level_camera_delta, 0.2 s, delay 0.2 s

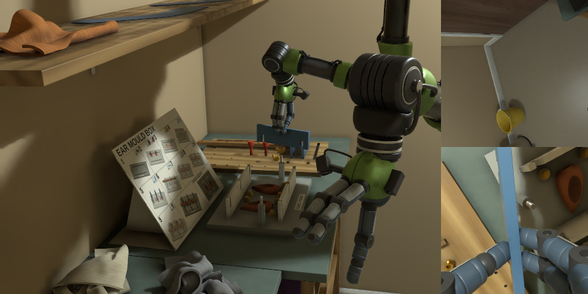R 174 511 1700, -11 98 -14, -59 -18 -79, 2, tips 0 -10 144, 12 10 147, -12 10 147. L 130 365 641, -52 69 -50, 50 72 48, 126, tips 0 75 145, 12 -74 147, -12 -74 147. Base. Camera 690, -2 31 95, 100 5 0

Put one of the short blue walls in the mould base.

R455534430498458501498t500524487i500476487m500479489 L500500500500500500500 B500500500
